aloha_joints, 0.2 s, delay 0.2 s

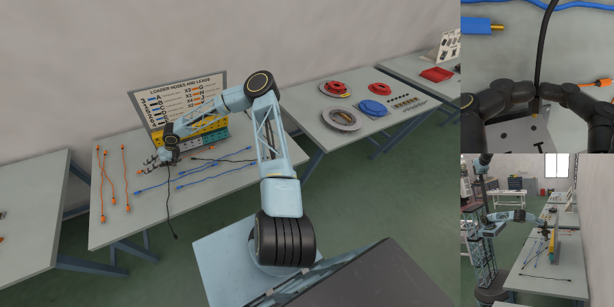R joints 27 73 62 106 -81 40 -18, 711 270 51, 13 32 -94, -3 95 32, 2, tips 0 -14 158, 30 119 162, 0 11 160, -30 114 166. Torso joints 620. Base. Camera 9 172 915, 57 -25 -78, -41 -91 0
[0.470, 1.273, 1.089, 1.845, -1.417, 0.693, -0.307, 0.01, 0.000, -0.014, 0.158, 0.030, 0.119, 0.162, 0.000, 0.011, 0.160, -0.030, 0.114, 0.166, 0.620, 0.000, 0.000, 0.000]

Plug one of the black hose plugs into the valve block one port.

[0.470, 1.308, 1.124, 1.773, -1.302, 0.769, -0.447, 0.00, 0.000, -0.011, 0.156, 0.030, 0.119, 0.162, 0.000, 0.005, 0.157, -0.030, 0.119, 0.161, 0.620, 0.000, 0.000, 0.000]
